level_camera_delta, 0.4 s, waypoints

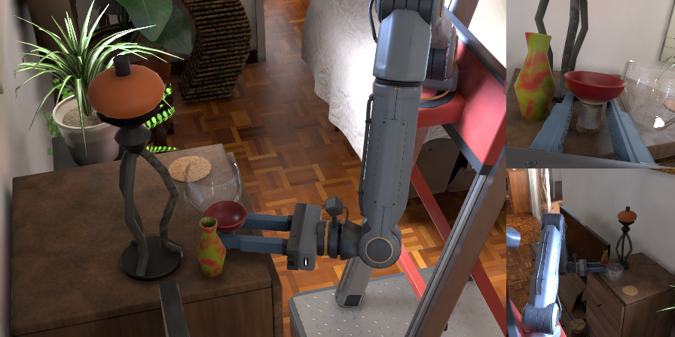R -90 983 1152, -99 0 17, 17 0 99, 44. Camera 1014, -3 59 81, 100 4 0

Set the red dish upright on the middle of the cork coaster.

R501453500
